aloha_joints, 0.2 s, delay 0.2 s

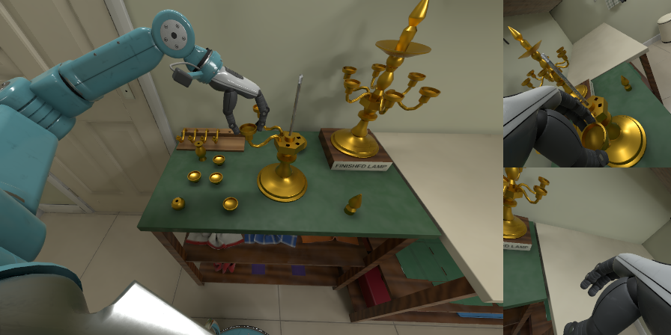R joints 126 76 -83 127 80 -95 75, 455 -332 295, 5 12 -99, 91 -41 0, 52, tips 15 13 124, 24 80 125, 6 80 125. L joints 95 60 -67 105 103 -67 -4, 515 207 233, -5 -14 -99, -63 77 -8, 39, tips 16 -19 125, 24 -73 126, 7 -73 126. Torso joints 235. Base. Camera 171 34 490, 63 30 -72, 43 -90 0
[1.664, 1.050, -1.168, 1.830, 1.793, -1.177, -0.073, 0.41, 0.016, -0.019, 0.125, 0.024, -0.073, 0.126, 0.007, -0.073, 0.126, 2.198, 1.323, -1.452, 2.222, 1.388, -1.654, 1.312, 0.55, 0.015, 0.013, 0.124, 0.024, 0.080, 0.125, 0.006, 0.080, 0.125, 0.235, 0.000, 0.000, 0.000]

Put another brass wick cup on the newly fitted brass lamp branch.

[1.664, 1.049, -1.168, 1.830, 1.792, -1.177, -0.073, 0.58, 0.016, -0.010, 0.125, 0.024, -0.082, 0.126, 0.007, -0.082, 0.126, 2.197, 1.323, -1.452, 2.221, 1.388, -1.654, 1.312, 0.54, 0.015, 0.013, 0.124, 0.024, 0.081, 0.125, 0.006, 0.080, 0.125, 0.235, 0.000, 0.000, 0.000]
